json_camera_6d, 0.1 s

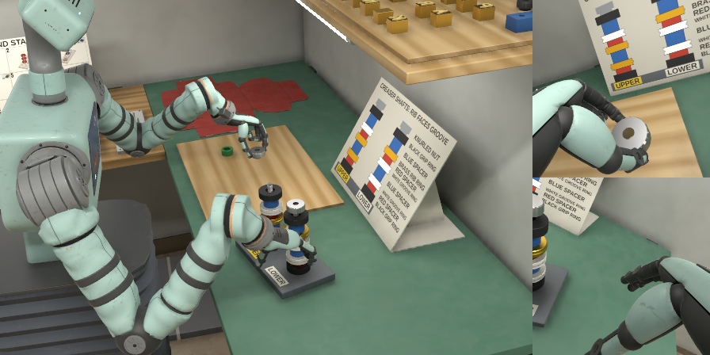R 35 161 1344, 1 65 76, 99 -12 9, 81, tips 13 -10 103, 18 89 104, 3 90 105. L -22 -69 1756, 29 94 20, -78 35 -52, 22, tips 13 -15 104, 12 -60 105, 5 -38 53. Base. Camera 1765, -6 -87 -49
{"right": {"position": [0.035, 0.161, 1.344], "rotation": [-0.152, -0.747, 0.647, 0.988, -0.118, 0.095], "gripper": 0.081, "thumb": [0.013, -0.010, 0.103], "index": [0.018, 0.089, 0.104], "middle": [0.003, 0.090, 0.105]}, "left": {"position": [-0.022, -0.069, 1.756], "rotation": [0.559, 0.004, -0.829, -0.776, 0.354, -0.522], "gripper": 0.022, "thumb": [0.013, -0.015, 0.104], "index": [0.012, -0.060, 0.105], "middle": [0.005, -0.038, 0.053]}, "base": [0.000, 0.000, 0.000]}

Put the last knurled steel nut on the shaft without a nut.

{"right": {"position": [0.035, 0.161, 1.344], "rotation": [-0.152, -0.748, 0.646, 0.988, -0.119, 0.095], "gripper": 0.081, "thumb": [0.013, -0.010, 0.103], "index": [0.018, 0.089, 0.104], "middle": [0.003, 0.090, 0.105]}, "left": {"position": [-0.013, -0.059, 1.704], "rotation": [0.481, 0.030, -0.876, -0.838, 0.309, -0.450], "gripper": 0.006, "thumb": [0.013, -0.036, 0.099], "index": [0.015, -0.040, 0.099], "middle": [0.005, -0.038, 0.053]}, "base": [0.000, 0.000, 0.000]}
